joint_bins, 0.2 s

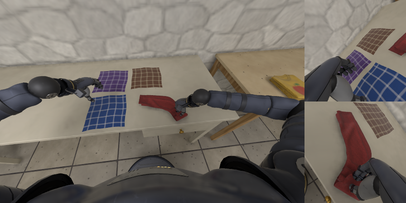R joints 63 62 -90 124 50 -62 47, 412 -208 828, -24 -10 -97, 89 38 -26, 6, tips 15 37 124, 21 58 125, 4 59 125, -13 60 122, -27 62 110. L joints 78 77 -85 126 55 -48 41, 497 262 972, 13 -5 -99, -93 34 -14, 69, tips 15 -4 124, 21 -89 125, 4 -89 125, -12 -89 122, -27 -90 109. Torso joints 694. Base. Head -5 55. Camera 122 -6 1395, 57 -5 -82, -9 -100 0

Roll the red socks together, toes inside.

131 124 128 124 140 120 123 44 128 127 128 128 131 128 128 129 128 128 129 128 128 129 128 128 128 128 128 128 128 128 185 128 128 128 128 128 128 128 128 128 128 128 128 128 128 128 128 128 128 128 128 128
